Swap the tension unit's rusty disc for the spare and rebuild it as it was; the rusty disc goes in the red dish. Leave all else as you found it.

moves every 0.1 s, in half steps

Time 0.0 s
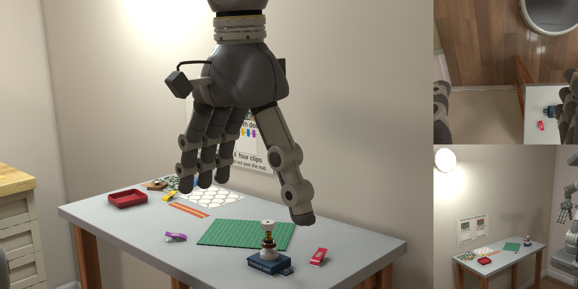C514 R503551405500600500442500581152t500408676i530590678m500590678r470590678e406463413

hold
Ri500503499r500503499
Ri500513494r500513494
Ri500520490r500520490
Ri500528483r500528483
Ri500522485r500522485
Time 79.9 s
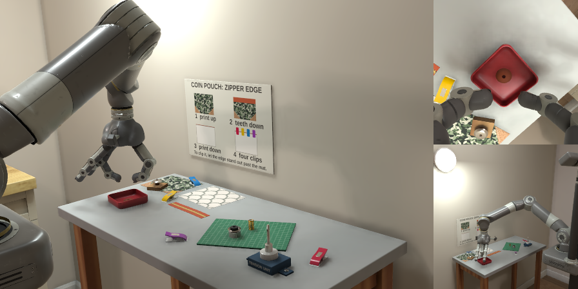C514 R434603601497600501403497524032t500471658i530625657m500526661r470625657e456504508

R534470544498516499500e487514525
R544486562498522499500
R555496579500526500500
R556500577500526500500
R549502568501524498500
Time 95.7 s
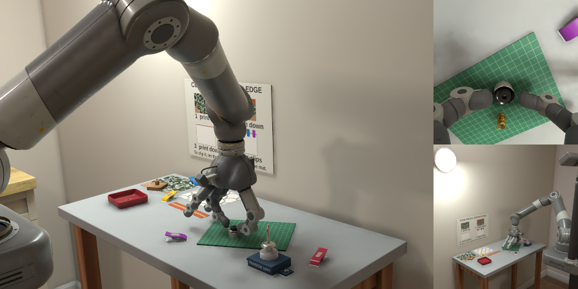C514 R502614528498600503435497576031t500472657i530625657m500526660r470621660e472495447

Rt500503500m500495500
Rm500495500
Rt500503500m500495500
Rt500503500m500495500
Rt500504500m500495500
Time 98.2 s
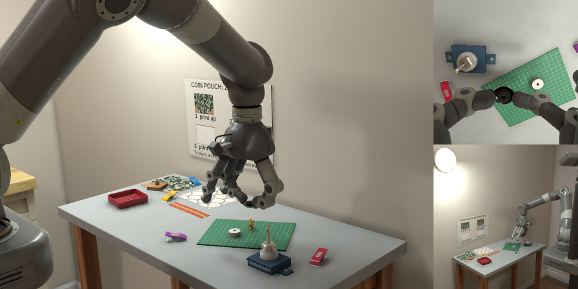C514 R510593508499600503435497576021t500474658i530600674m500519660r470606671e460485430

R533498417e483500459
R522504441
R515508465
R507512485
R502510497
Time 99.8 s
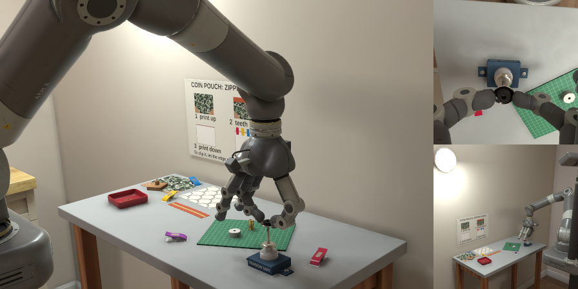C514 R517597491498600502435497576021t500474658i530600674m500519660r470606671e458486423

R500506500
R500508500
R500510500
R500510500
R500510500
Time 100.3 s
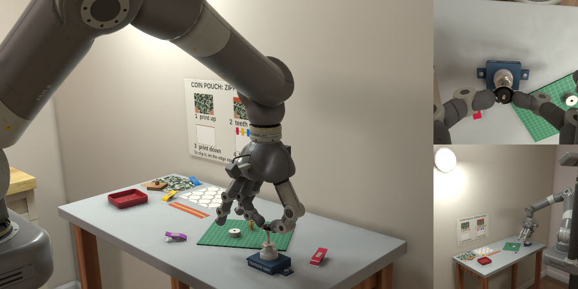C514 R517599491498600502435497576021t500474658i530600674m500519660r470606671e460487423

R500510500
R498508499
R498508499
R500510500
R499510502
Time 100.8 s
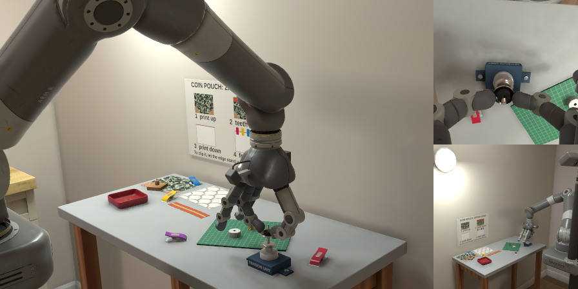C514 R517602491498600502435497576021t500474658i530600674m500519660r470606671e461488423

R499510502
R500510500
R500510500
R500510500
R500510500
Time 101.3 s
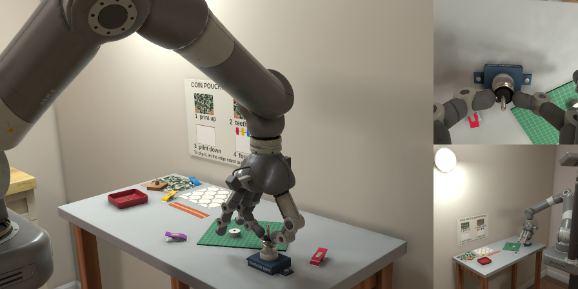C514 R517605491498600502435497576021t500474658i530600674m500519660r470606671e462489423

R500508500
R500504500
R500502500
hold
hold
Rm500497498r500504498
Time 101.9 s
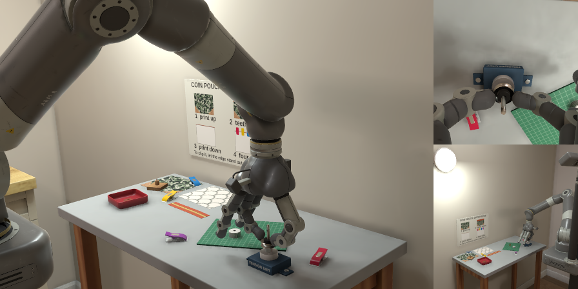C514 R517606491498600502435497576021t500474658i530600674m500519660r470606671e462490423

Rt500501500m500499500r500501499
Rt500499500m500501500r500499500
Rt500497500m500502500r500498502
Rt500496500m500504500r500500501
Rt500495500i500507496m500508500r500506497
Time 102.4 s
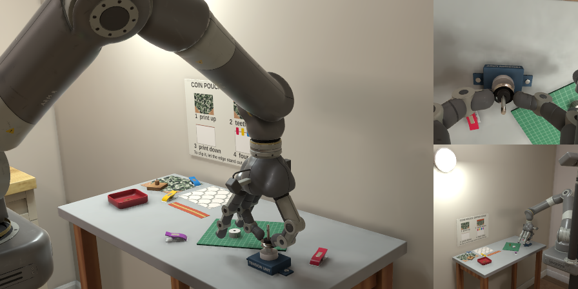C514 R517606491498600502435497576025t500472658i530600674m500520660r470607671e462490423

Rt500498500i500515491r500511492
Ri500515490r500509493
Ri500512491r500511492
Rr500509493
Ri500507495r500507494
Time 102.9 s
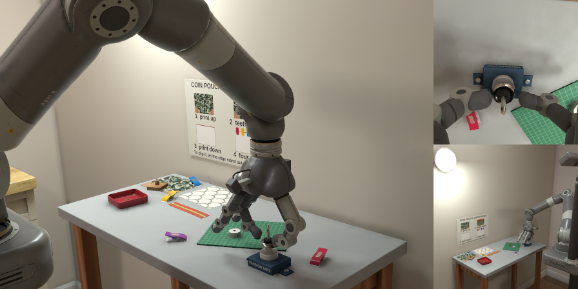C514 R517606491498600502435497576034t500470657i530613666m500527660r470620661e462490423

R500492500r500504496
R500480500r500502498
R500460500i500507494r500505496e487488494
R500446500r500503497
R500440500r500503497
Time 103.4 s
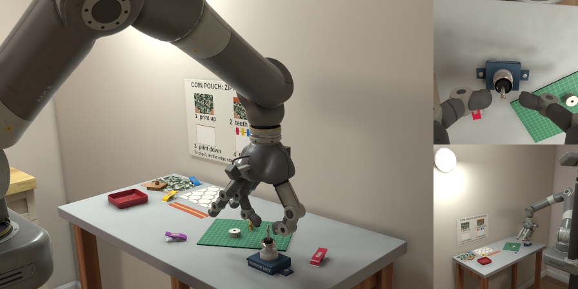C514 R517600491499600503435497576034t500470658i530622659m500527660r470623658e459487422

R499444502
R499458502499500502500
R500474500
R501488498
hold
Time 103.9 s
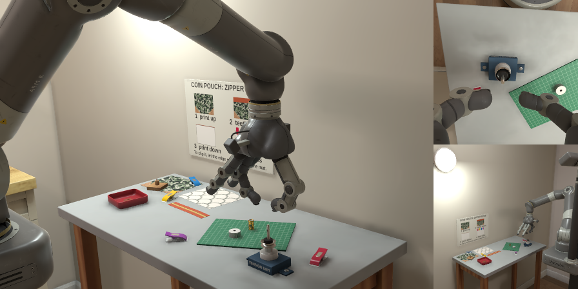C514 R517588491498600502435497576034t500470658i530624657m500527660r470625657e455483423

hold
hold
Rt500498503m500502502
Rt500486513m500516512
Rt500463521m500539520
Rt500450517m500549516
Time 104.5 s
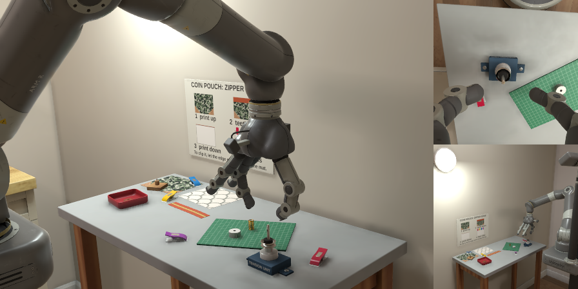C514 R517588491498600502435497576064t500457670i530624657m500544673r470625657e455483423

Rt500452506m500542506
Rm500526499
Rt500484497m500514498
hold
hold
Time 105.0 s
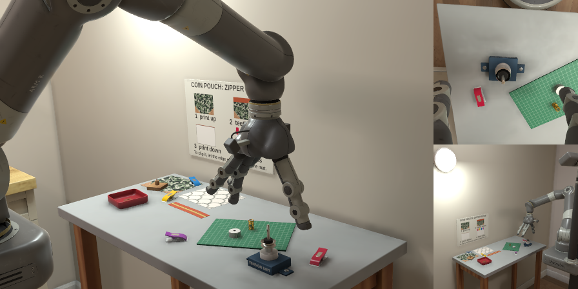C514 R517588491498600502435497576152t500408676i530624657m500591678r470625657e455483423

R499500509t500508500m500492500
R497500520t500512500m500488500
R498500534t500510499m500490499
R497500547t500508498m500491499
R495500558t500507499m500490499
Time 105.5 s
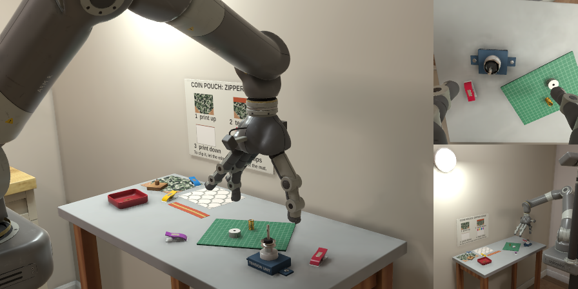C514 R516588500498600502435497576131t500421676i530624657m500575678r470625657e458483427

R494500567t500507500m500489500e524512534
R493500576t500507500m500488500e528516538
R493500580t500507500m500488500
R492500582t500507499m500488500
R493500580t500507499m500488500
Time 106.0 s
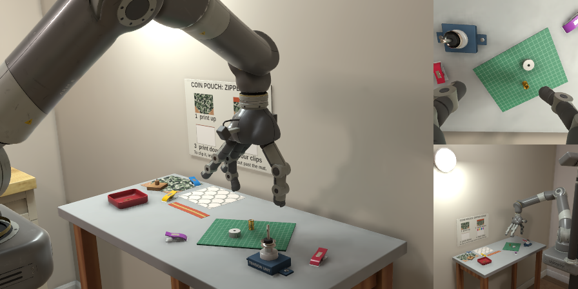C514 R514588522498600502435497576103t500431676i530624657m500557678r470625657e465487440

R493500571t500508499m500488500
R495500561t500509500m500488500
R495502546t500509500m500488500
R497508531t500510500m500488500
R499514521t500510500m500488500
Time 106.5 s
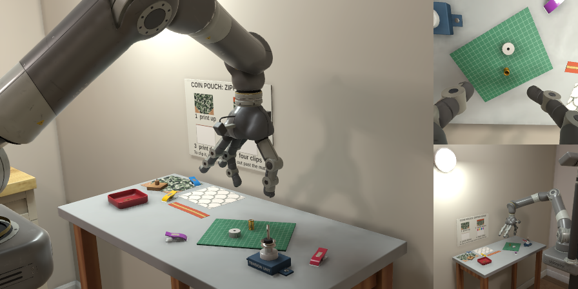C514 R513589534498600502435497576077t500442676i530624657m500541678r470625657e468490451

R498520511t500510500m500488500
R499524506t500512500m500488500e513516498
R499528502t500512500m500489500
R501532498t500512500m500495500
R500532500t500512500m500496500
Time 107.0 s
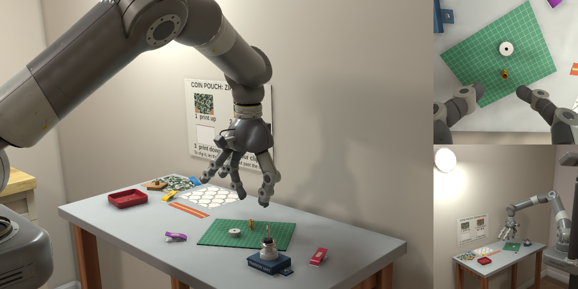C514 R513597536498600502435497576043t500459676i530624657m500525678r470625657e471494452

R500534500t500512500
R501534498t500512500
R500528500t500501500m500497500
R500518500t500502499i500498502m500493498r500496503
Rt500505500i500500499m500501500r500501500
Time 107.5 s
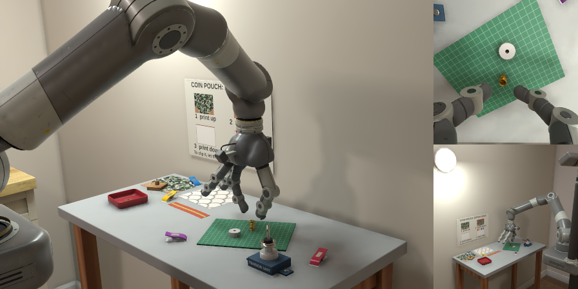C514 R513604536498600502435497576029t500468676i530624658m500520677r470623658e474497453

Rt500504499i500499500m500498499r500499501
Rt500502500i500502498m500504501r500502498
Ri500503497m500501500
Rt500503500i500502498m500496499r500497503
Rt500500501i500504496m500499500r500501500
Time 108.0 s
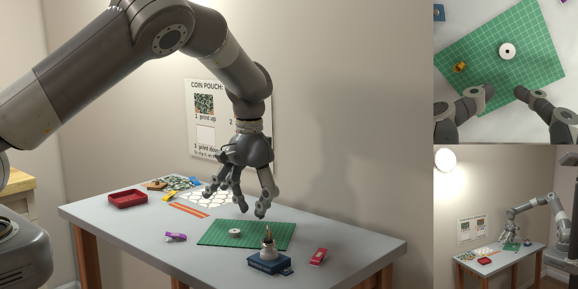C514 R513604536498600502435497576027t500472675i530620661m500522677r470624657e474497453

R501500494t500503500i500503498m500496499r500497503
R505500484t500501500m500504501r500501499
R513500468i500505496
R520500453t500501500r500505496
R520500453
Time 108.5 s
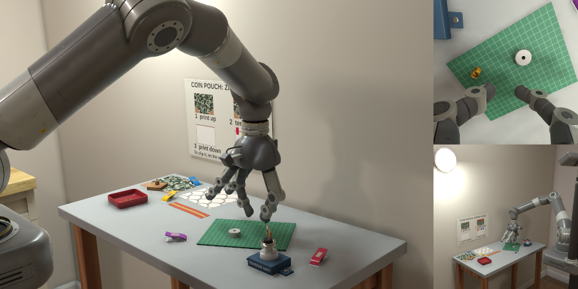C514 R517604528498600502435497576026t500474676i530623658m500523678r470623658e473496448

R515500465i500501499r500503497e500502474
R507506481i500502498r500501499
R501512494
R500520500
R499528502
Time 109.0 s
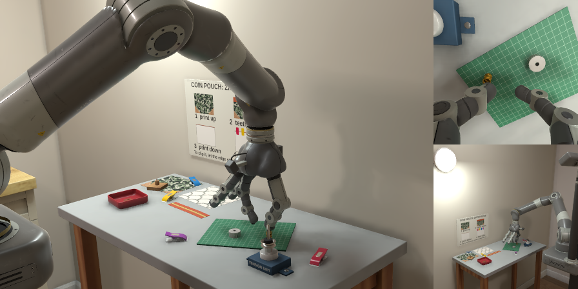C514 R518607524498600502435497576026t500474676i530623659m500523678r470625657e474498445

R500528500i500503497
R498532499
R496534500t500496503
hold
Rt500493503
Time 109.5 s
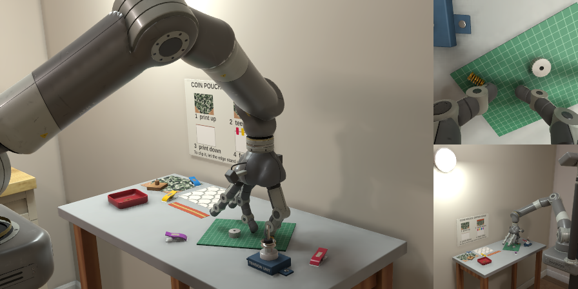C514 R518612524498600502435498576025t500475676i530622659m500523678r470625657e475500446

Rt500498501
hold
Rt500500499
hold
hold
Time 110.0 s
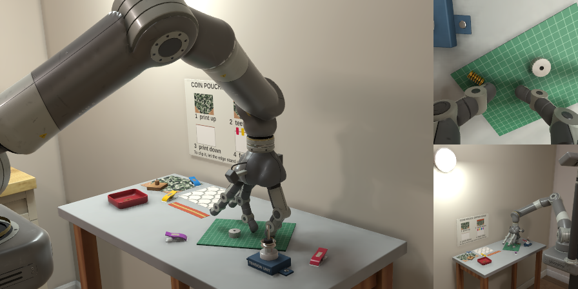C514 R518612524498600502435497576026t500474676i530622659m500523678r470625657e475500446

hold
R500492500
R500484500
R500468500
R501454498500502500500
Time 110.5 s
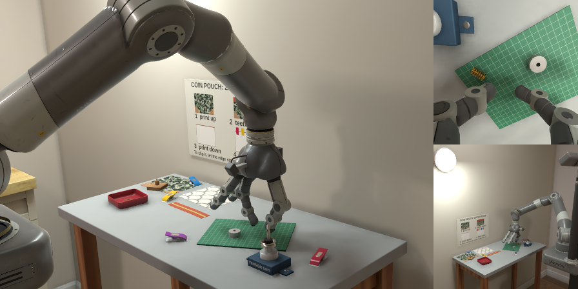C514 R518607524498600502435497576026t500474675i530622659m500523678r470625657e474498445

R506442487498514499500e479472489
R511436474497528498500e473468486
R513440468497534498500
R512448470497532501500
R509464482497518501500
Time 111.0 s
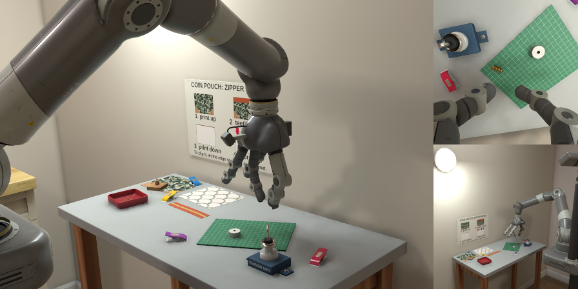C514 R521591518500600501456499590026t500474675i530622659m500523678r470625657e467489442

R503480495
R500492500
R500498500500500500500
R500500500
hold
hold
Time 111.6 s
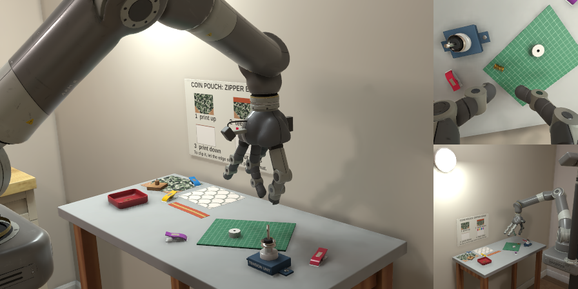C514 R521589517500600500457500590026t500474675i530622659m500523678r470625657e465488442

Rt500492503m500510503
Rt500469508m500531506
Rt500448505m500544505
Rt500444498m500552498
Rt500458493
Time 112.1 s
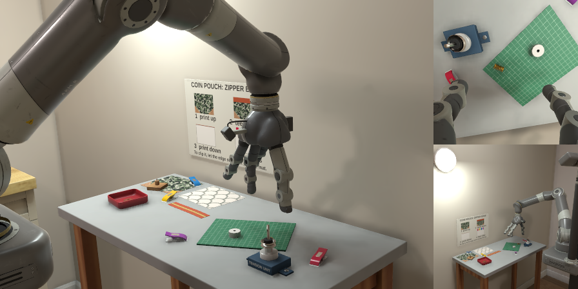C514 R521589517500600500457500590112t500431683i530622659m500567684r470625657e465488442

Rm500524494
hold
Rt500497499
R500500500500502500500t500502499i500502498m500497499
R500500500500506500500t500510499m500489499
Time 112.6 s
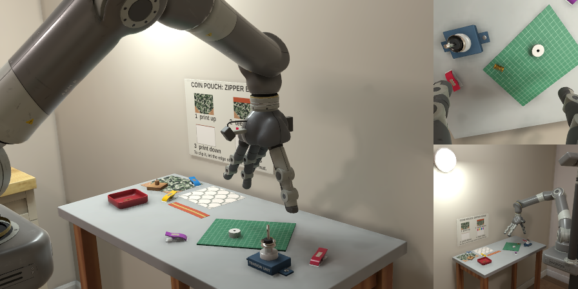C514 R521589517500600500458500591152t500410677i530622659m500589678r470625657e465488442

R501500498500510500500t500510499m500489500
R501500498500520500500t500510499m500489500
R500500500500530500500t500508500m500488500
R500498500500538500500t500507500m500489500
R499500497500546500500t500506500m500489500
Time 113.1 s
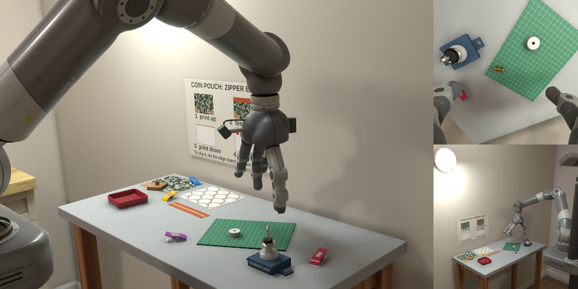C514 R521589517500600500484500599120t500425676i530621660m500568678r470625657e464486444

R500500496500550500500t500507500m500488500e496496502
R502500497500552500500t500507500m500488500
R503500495500554500500t500508500m500488500
R500498496500554500500t500508499m500488500
R500500496500554500500t500509499m500488496
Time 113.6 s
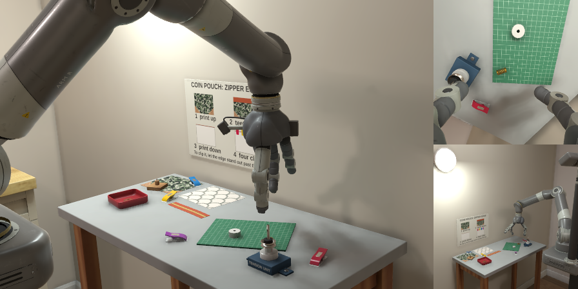C514 R522589516500600500536500593092t500435676i530621660m500550678r470625657e462484445

R503500495500556500500t500509500m500488491e495494504
R502500497500556500500t500510500m500488485
R501500494500554500500t500510500m500488486
R500500496500554500500t500510500m500489491
R502498497500554500500t500511494m500490496
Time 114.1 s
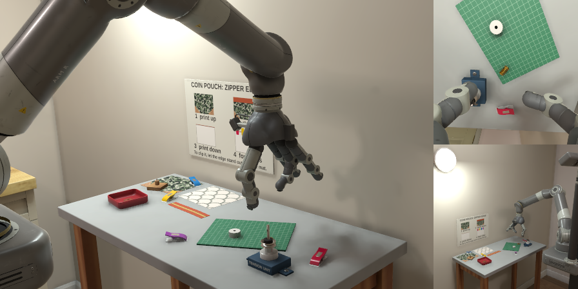C514 R522589515500600500579500561059t500448676i530621660m500531661r470625657e460482448

R502498497500554500500t500512489e496494507
R502500497500552500500t500512485m500494500
R501502498500548500500t500513487
R501500498500542500500t500510491m500498500
R501502498500534500500t500507496
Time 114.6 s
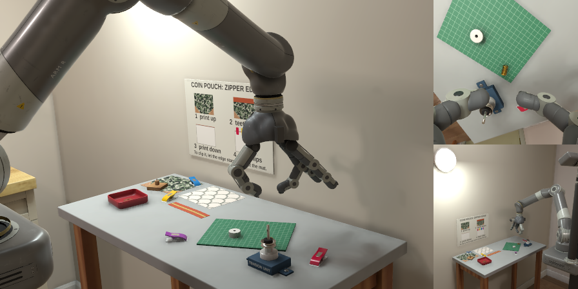C514 R523589514500600500598500519033t500468658i530621660m500524660r470625657e459480450

R499506497500526500500t500505499
R498514499500516500500t500505501
R500522500500508500500t500505501i500504496
R500532500500504500500e515514498
R500540500t500502500e518518497
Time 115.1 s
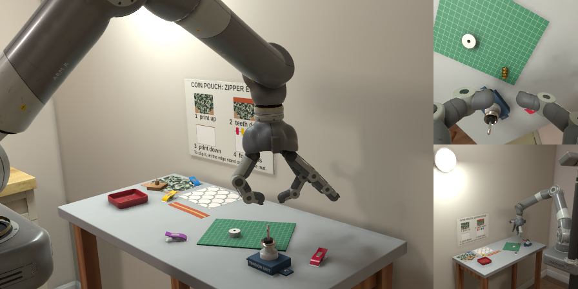C514 R523594514500600500600500508027t500474658i530621660m500524660r470625657e460482451

R500544500i500503497
R500546500
R500546500
R500544500i500503497
R500534500
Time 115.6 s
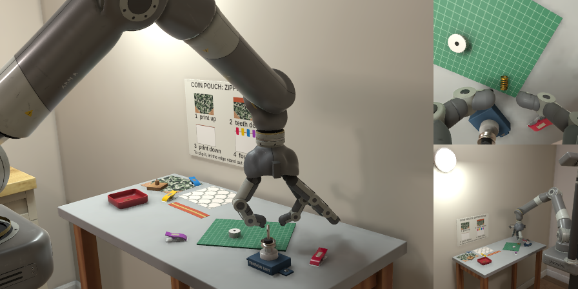C514 R523608514499600500600501508026t500474658i530620661m500524660r470625657e465487452

R498522499
R498510499i500503497
R500502500
Ri500503497
Ri500506494
R500500500
R499508502
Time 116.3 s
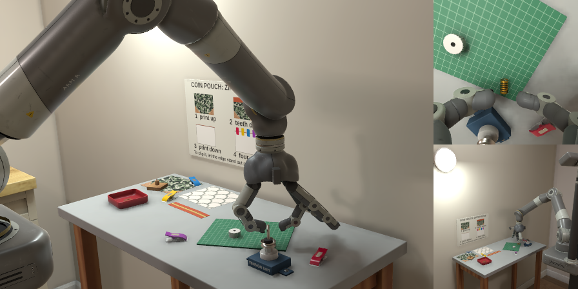C514 R523610514500600500600500508026t500474658i530618663m500524660r470625657e466488452

R499516502500498500500
R500524500i500506495
R500528500
R500524500i500504497e511514497
R500516500i500502498
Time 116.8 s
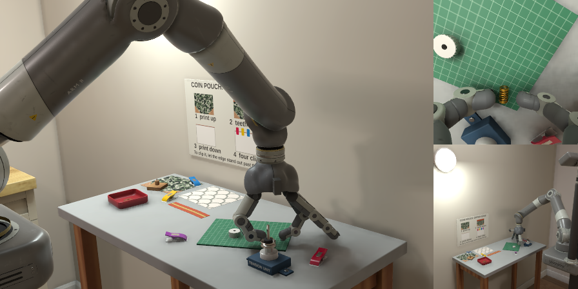C514 R523616514500600500600500509026t500474658i530624658m500524660r470625657e469491453

R498510499i500501499
hold
hold
hold
Rt500505500m500495500
hold
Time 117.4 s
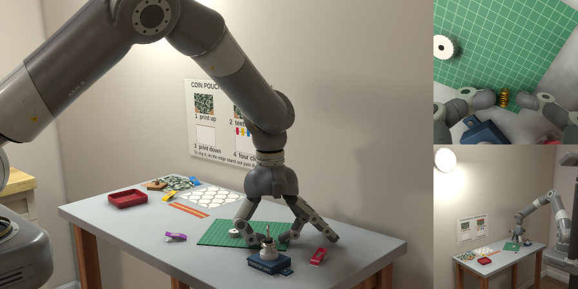C514 R522618514500600500600500509022t500476658i530624657m500522660r470625657e469492453

Rm500495500
Rt500504500m500495500
Rm500495500
Rt500503500m500495500
Rt500504500m500495500
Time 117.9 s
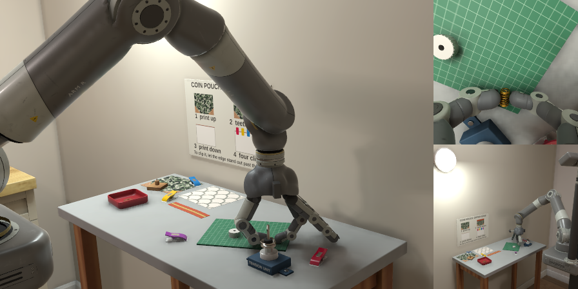C514 R522617514500600500600500509010t500481658i530624657m500514660r470625657e469492453

Rt500504500m500495500
Rt500500499m500499499
Rt500501498i500498502m500496497r500497503
Ri500493506m500495496r500493506
Rt500503498m500494497r500493506
Ri500492506m500496499r500492506
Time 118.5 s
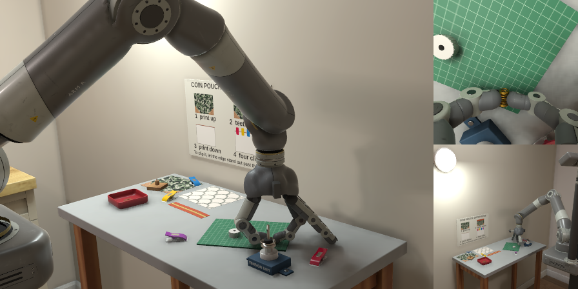C514 R522617514500600500600500509006t500482658i530621661m500511659r470621660e469492453

Ri500492506r500492506
Rt500503499i500492506r500492506
Ri500492505r500492505
Ri500494504r500492505
R500496500
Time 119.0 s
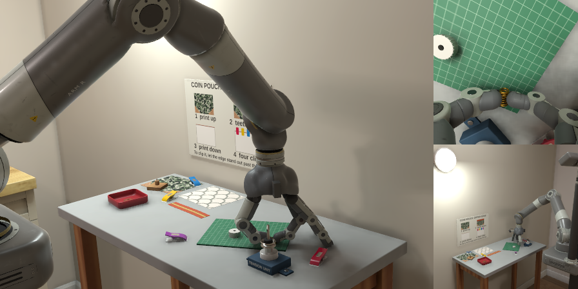C514 R523617514500600500600500509005t500483658i530610668m500511659r470610668e469491453

R498488499t500503499i500494504m500496499r500492504
R498474499
R500456500r500494503
R502444501
R500442500
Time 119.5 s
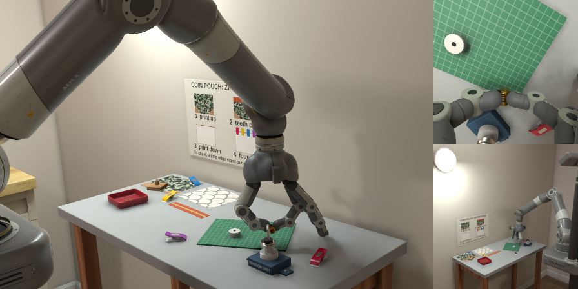C514 R523608514500600500600500509005t500483658i530605672m500511660r470601673e465487452

R500442500504500500500
R499444497514502500500e475476461
R499444490524504499500e471476440
R498444487532506498500e464476428
R498452487534508498500e466482422
